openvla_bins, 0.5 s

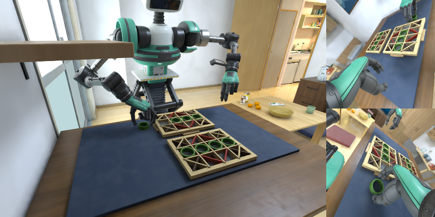R -89 61 721, 3 91 40, 99 -6 8, 57, tips 15 11 124, 23 83 126, 6 83 126, -10 40 66, -22 39 60. L 318 -57 835, -2 94 33, 37 -30 88, 37, tips 15 -21 124, 24 -73 126, 6 -73 125, -10 -40 66, -21 -39 60. Base. Camera 384, -1 -92 -40

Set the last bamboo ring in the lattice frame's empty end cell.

129 133 130 128 128 128 105 128 133 128 128 121 128 128 120 128 128 128 128 128 128 128 128 128 128 128 128 128 98 128 128 128 128 128 128 128 128 128 128 128 128 128 128 128 128 128 128
